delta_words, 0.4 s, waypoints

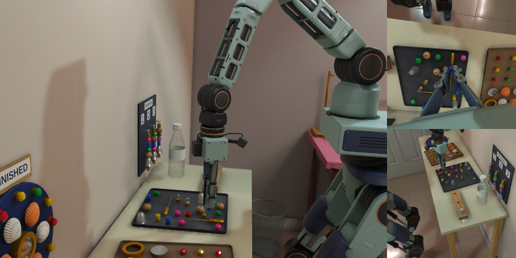R 57 427 945, 0 100 -1, 23 -1 -97, 11. Base. Camera 499, 1 24 97, 100 -4 0

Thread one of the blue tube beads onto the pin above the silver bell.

R right 8 up 30 away 91 cw 5 close 11 B500500500
